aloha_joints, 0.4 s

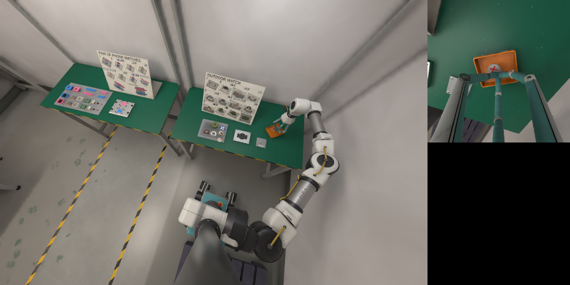R joints 99 30 -112 44 -73 78 -79, 742 -262 800, 0 0 -100, 2 -100 0, 0, tips 0 -5 199, 4 2 199, -6 2 199. Torso joints 265. Camera 129 12 1763, 33 13 -93, 35 -94 -1
[1.735, 0.517, -1.947, 0.763, -1.282, 1.365, -1.383, 0.00, 0.000, -0.005, 0.199, 0.004, 0.002, 0.199, -0.006, 0.002, 0.199, 0.265]

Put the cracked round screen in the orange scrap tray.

[1.726, 0.516, -1.947, 0.759, -1.286, 1.353, -1.406, 0.00, -0.001, 0.003, 0.196, -0.002, -0.002, 0.196, 0.004, -0.006, 0.194, 0.265]
